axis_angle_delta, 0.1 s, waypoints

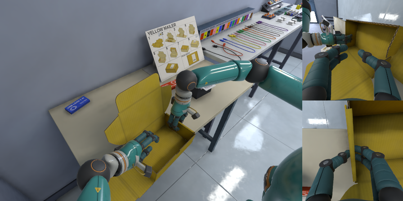R 516 78 851, 0 4 -100, -14 99 4, 3, tips 0 -11 145, 12 9 147, -12 10 146. L 464 258 936, 22 -84 -50, -11 49 -87, 24, tips 0 22 146, 12 -20 147, -12 -20 146. Base. Camera 201 453 1444, 58 -44 -68, -60 -80 0

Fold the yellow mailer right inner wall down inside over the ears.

right position: -0.2 -0.3 0.0; rotation: -0.01 0.01 -1.00 1.6; gripper: 0.0; thumb: 0.0 2.5 -1.4; index: 0.0 -2.0 -1.0; middle: 0.0 -1.8 -0.9
left position: 0.0 0.1 0.0; rotation: 0.65 0.30 0.70 0.9; gripper: 2.5; thumb: 0.0 0.0 0.0; index: 0.0 0.0 0.0; middle: 0.0 0.0 0.0
base: 0.0 0.0 0.0
